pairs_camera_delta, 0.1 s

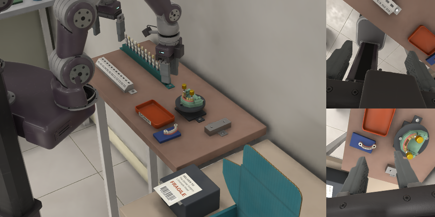R 22 -108 1650, 3 82 57, 47 -52 72, 46. L -190 -261 1779, 4 82 58, 86 27 -43, 94. Base. Camera 1061, -4 -82 -58

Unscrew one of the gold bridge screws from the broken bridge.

R: position x=+19 y=+5 z=+16 rotation rx=+1.4 ry=+23.3 rz=+16.3 grip=-7 | L: position x=+0 y=+0 z=+0 | base forward=+0 left=+0 turn_left=+0.0
